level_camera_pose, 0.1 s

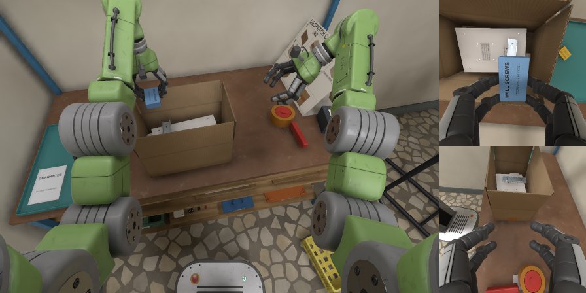R 179 445 532, -66 75 -2, -19 -14 97, 60, tips 19 -38 147, 18 38 146, -18 38 146, -18 -38 146. L -224 447 526, -1 100 0, -96 0 -29, 39, tips 19 28 146, 18 -27 146, -18 -27 146, -18 28 146. Base. Head 0 55. Camera 735, 0 82 57, 100 0 0
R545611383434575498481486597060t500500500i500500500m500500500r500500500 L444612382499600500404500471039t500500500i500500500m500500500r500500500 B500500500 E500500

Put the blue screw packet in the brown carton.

L459616380500600500403500477024t500485496i500522492m500521494r500478493
